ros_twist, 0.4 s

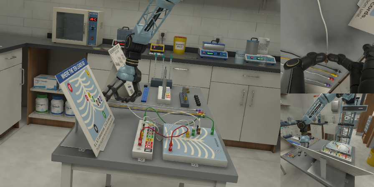R 728 -456 860, 12 3 -99, 95 28 12, 3, tips 0 -15 158, 30 107 170, 0 11 161, -30 111 169. Camera 908 1137 1298, -15 -96 -24, -99 13 9

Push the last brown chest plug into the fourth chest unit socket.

twist: {linear: {x: 0.003, y: -0.002, z: 0.002}, angular: {x: -0.01, y: 0.00, z: 0.00}}
gripper: {position: 0.000}
thumb: {thumb_x: 0.000, thumb_y: 0.003, thumb_z: -0.001}
index: {index_x: 0.000, index_y: -0.007, index_z: 0.004}
middle: {middle_x: 0.000, middle_y: -0.005, middle_z: -0.004}
ring: {ring_x: 0.000, ring_y: -0.002, ring_z: 0.003}
